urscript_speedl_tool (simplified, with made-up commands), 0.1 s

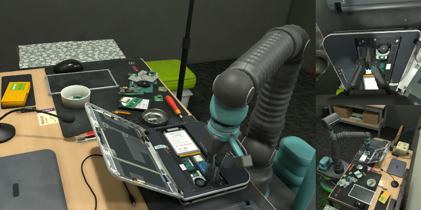R 174 537 568, -1 100 1, -93 -1 -37, 0. Camera 575, 4 53 85, 100 -8 0

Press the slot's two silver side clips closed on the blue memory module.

speedl(in_tool([0.000, 0.000, -0.029, 0.00, 0.00, 0.00]), a=5)
rq_move(255)
